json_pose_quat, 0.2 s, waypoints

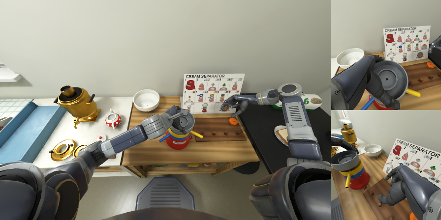R 471 -343 233, -30 49 -82, 86 52 0, 32, tips 15 14 124, 15 79 125, 6 44 74, -10 40 66, -21 39 60. L 416 -86 231, 6 -59 -81, -99 -10 -1, 96, tips 18 26 115, 22 -113 120, 4 -113 122, -13 -109 121, -28 -105 102. Base. Head 0 52. Camera 108 -2 712, 61 0 -79, 0 -100 0
{"right": {"position": [0.471, -0.343, 0.233], "rotation": [0.263, -0.469, -0.831, -0.146], "gripper": 0.032, "thumb": [0.015, 0.014, 0.124], "index": [0.015, 0.079, 0.125], "middle": [0.006, 0.044, 0.074], "ring": [-0.010, 0.040, 0.066], "little": [-0.021, 0.039, 0.060]}, "left": {"position": [0.416, -0.086, 0.231], "rotation": [0.206, 0.705, -0.638, 0.232], "gripper": 0.096, "thumb": [0.018, 0.026, 0.115], "index": [0.022, -0.113, 0.120], "middle": [0.004, -0.113, 0.122], "ring": [-0.013, -0.109, 0.121], "little": [-0.028, -0.105, 0.102]}, "base": [0.000, 0.000, 0.000], "head": [-0.001, 0.909]}

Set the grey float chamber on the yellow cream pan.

{"right": {"ring": [-0.010, 0.041, 0.066], "little": [-0.021, 0.039, 0.059]}, "left": {"position": [0.418, -0.084, 0.229], "thumb": [0.014, 0.023, 0.116], "index": [0.021, -0.097, 0.125], "middle": [0.006, -0.103, 0.124], "ring": [-0.012, -0.102, 0.123]}, "head": [0.002, 0.908]}
